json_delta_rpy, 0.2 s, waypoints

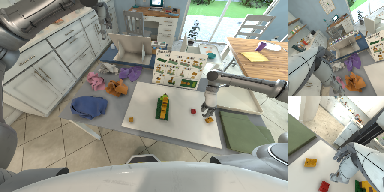R 425 -428 124, 0 1 -100, -96 26 0, 46, tips 14 20 134, 26 82 135, 7 82 135, -11 43 71. L 688 140 515, 0 0 -100, -100 0 0, 104, tips 9 10 133, 25 -112 135, 6 -113 135, -11 -113 131. Base. Camera 130 -6 724, 59 -4 -81, -6 -100 0

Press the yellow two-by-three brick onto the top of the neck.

{"right": {"position": {"x": -14.2, "y": -43.1, "z": -30.9}, "rotation": {"roll": -0.9, "pitch": 0.2, "yaw": 15.5}, "grip": 0.44, "thumb": {"thumb_x": -0.2, "thumb_y": 0.1, "thumb_z": 0.0}, "index": {"index_x": 0.0, "index_y": 0.2, "index_z": 0.0}, "middle": {"middle_x": 0.0, "middle_y": 0.3, "middle_z": 0.0}, "ring": {"ring_x": 0.0, "ring_y": 0.3, "ring_z": -0.7}}, "left": {"position": {"x": 0.2, "y": 0.1, "z": -0.2}}, "base": {"forward": 0.0, "left": 0.1, "turn_left": 0.0}}
